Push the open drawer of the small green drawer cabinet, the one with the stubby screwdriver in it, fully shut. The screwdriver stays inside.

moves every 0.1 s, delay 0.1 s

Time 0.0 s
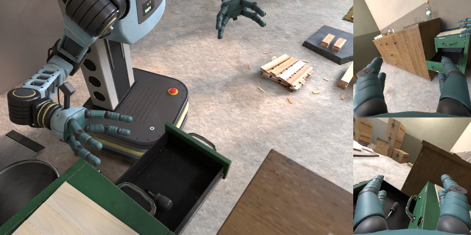C551 R467615329594507466472457414112t519434631i519566631m481566631r481434631e413633421 L550608432509507401404529493112t519566631i519434631m481434631r481566631e517624555

hold
R502502502502499500500
R505504506504498501500e494494504
R513511511509497502500e491490506
R522518515515496503500
R534526513519495505500
R546532507521496507500
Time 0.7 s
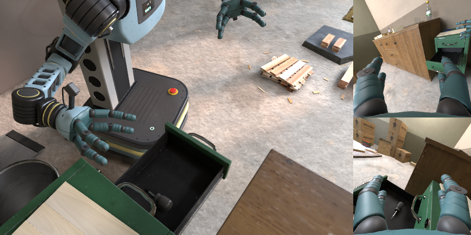C551 R470618332595511469475463411112t519434631i519566631m481566631r481434631e411631422 L550608432509507401404529493112t519566631i519434631m481434631r481566631e517624555

R555534499520498510500
R561534493518500512500
R565531489516503514500
R567527487513506515500
R569523488511508517500e514520436
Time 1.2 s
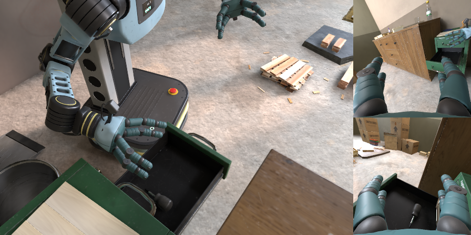C551 R491631332593529477481484403112t519434631i519566631m481566631r481434631e407632412 L550608432509507401404529493112t519566631i519434631m481434631r481566631e517624555

R571519490508511519500e532526436
R572514495506513520500
R571510501504516521500
R567506508502517520500
R563503515501519520500
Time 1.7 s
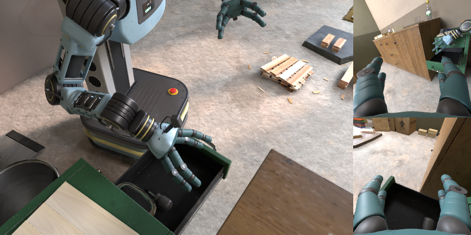C551 R518640330580553471472491404112t519434631i519566631m481566631r481434631e419641389 L550608431509507401404529493112t519566631i519434631m481434631r481566631e517624555

R558502523500519519500
R554503531499520519500
R548504538497520518500
R543507544496520517500
R537511550495520516500
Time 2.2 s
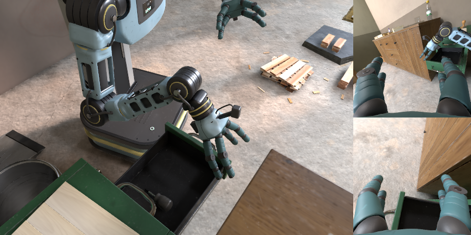C551 R539644338554571455453481414112t519434631i519566631m481566631r481434631e448647379 L550608431509507401404529493112t519566631i519434631m481434631r481566631e517624555

R531516554495521515500e558495522
R523523556494521513500e547495527
R514530556493522512500e535496539
R503540550492521510500e521499550
R493547543492520509500e509500548
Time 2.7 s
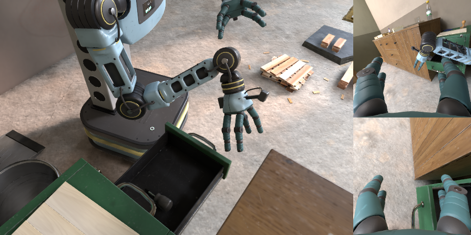C551 R550651357524575439436465432112t519434631i519566631m481566631r481434631e470646387 L550608432509507401404529493112t519566631i519434631m481434631r481566631e517623555

R487548531493517507500
R485541520495513505500
R487529510497508503500
hold
R496507501500502501500
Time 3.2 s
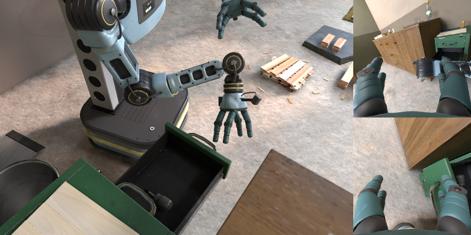C551 R546667369503571429427453450112t519434631i519566631m481566631r481434631e471646401 L550608432509507401404529493112t519566631i519434631m481434631r481566631e517623555

hold
hold
R499500500
hold
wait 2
R499499500
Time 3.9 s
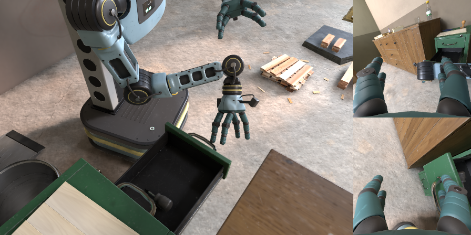C551 R545669369501571429426452452112t519434631i519566631m481566631r481434631e470646401 L550608432509507401404529493112t519566631i519434631m481434631r481566631e517623555

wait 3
R497501497
R494503494
R490506489
R487507486
R484505481e483505497
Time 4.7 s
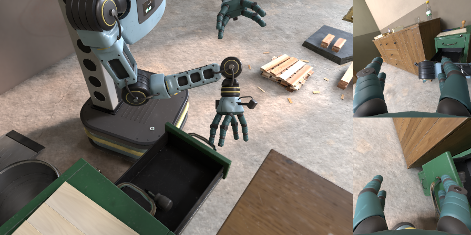C551 R543670367501571429427452452112t519434631i519566631m481566631r481434631e469647401 L550608432509507401404529493112t519566631i519434631m481434631r481566631e517623555

R480504476e480505500
R474502468e475505497
R469501461
R464501453
R461500449
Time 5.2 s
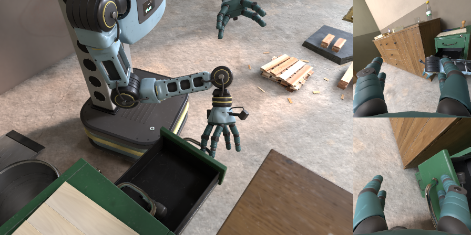C551 R535671357501571429427452451112t519434631i519565631m481565632r481434631e461648399 L550608432509507401404529493112t519566631i519434631m481434631r481566631e517624555

R459500447i500502499m500502499
R458500446
R458500446m500503499e464498478
R458499446
R458499446i500503499
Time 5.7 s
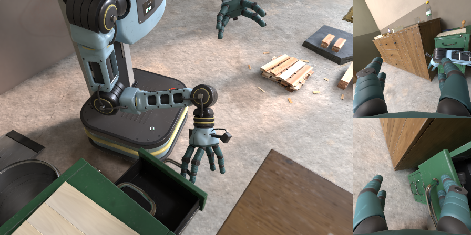C551 R520672337501571429427452452112t519434631i519565631m481565631r481434631e448649392 L550608432509507401404529493112t519566631i519434631m481434631r481566631e517624555

R458499447m500503499
R460499449e470493483
R463499453e473492484
R468499460m500503499e478493486
R473499466e482494489
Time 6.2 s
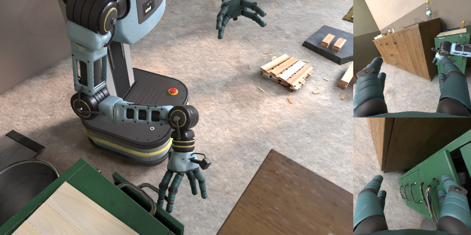C551 R506672318501571429427453451112t519434631i519566631m481566631r481434631e436647385 L550608432509507401404529493112t519566631i519434631m481434631r481566631e517624555

R479499474
R484499480
R488499486
R492499490i500500501m500500499
R495500494i500499500m500499500
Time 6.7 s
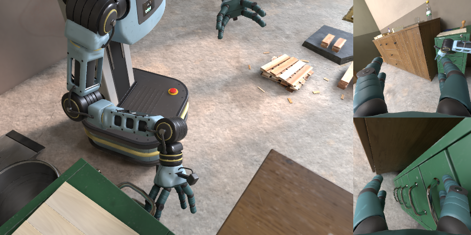C551 R499671309501571429427452452112t519434631i519568630m481568631r481434631e431645382 L550608431509507401404529493112t519566631i519434631m481434631r481566631e517624555

Ri500499500m500499500
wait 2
Rm500502499
R499501498i500503499m500503499
hold
R503501503i500504499m500504499
R507500509
